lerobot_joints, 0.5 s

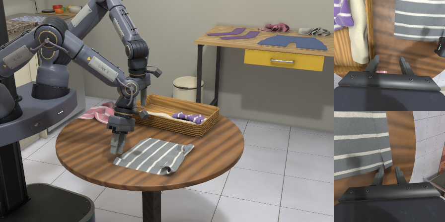R joints -27 67 -8 72 -36 66 45, 541 -74 39, 0 -41 -91, 0 -91 41, 32. L joints 4 40 19 93 -38 58 31, 501 152 122, 0 -1 -100, -5 -100 0, 58. Torso joints 440. Camera 1275 -1134 731, -42 82 -39, 89 45 0
{"right_j1.pos": -26.6, "right_j2.pos": 66.9, "right_j3.pos": -7.8, "right_j4.pos": 71.7, "right_j5.pos": -36.4, "right_j6.pos": 65.8, "right_j7.pos": 45.2, "right_grip.pos": 29, "left_j1.pos": 3.7, "left_j2.pos": 40.2, "left_j3.pos": 18.7, "left_j4.pos": 93.4, "left_j5.pos": -37.9, "left_j6.pos": 58.2, "left_j7.pos": 31.4, "left_grip.pos": 53, "t1.pos": 440.3}

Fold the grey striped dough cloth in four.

{"right_j1.pos": -26.5, "right_j2.pos": 69.1, "right_j3.pos": -8.4, "right_j4.pos": 70.7, "right_j5.pos": -37.1, "right_j6.pos": 64.9, "right_j7.pos": 45.5, "right_grip.pos": 29, "left_j1.pos": 3.7, "left_j2.pos": 40.2, "left_j3.pos": 18.8, "left_j4.pos": 93.4, "left_j5.pos": -37.9, "left_j6.pos": 58.2, "left_j7.pos": 31.4, "left_grip.pos": 53, "t1.pos": 440.3}
